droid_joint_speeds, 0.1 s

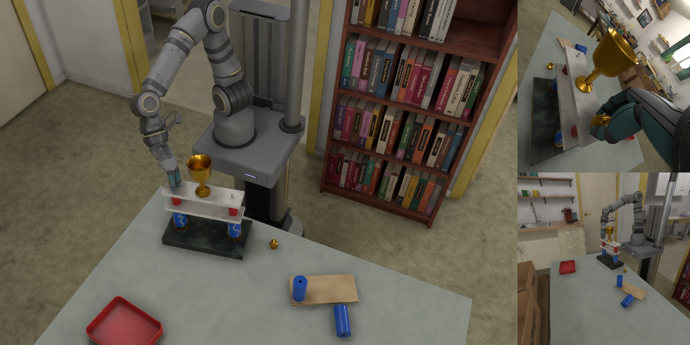R joints -65 -14 -75 120 25 48 -76, 418 1 1016, 0 0 -100, 64 77 0, 17, tips 12 23 104, 18 53 105, 3 53 105. Torso joints 530. Base. Camera 1100 560 1954, -63 -28 -73, -41 91 0

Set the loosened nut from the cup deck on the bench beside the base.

[0.25, -0.07, 0.29, -0.14, -0.16, 0.17, 0.21, 0.97, 0.000, 0.000, 0.000, 0.000, 0.000, 0.000, 0.000, 0.000, 0.000, 0.000, 0.000, 0.000, 0.00]
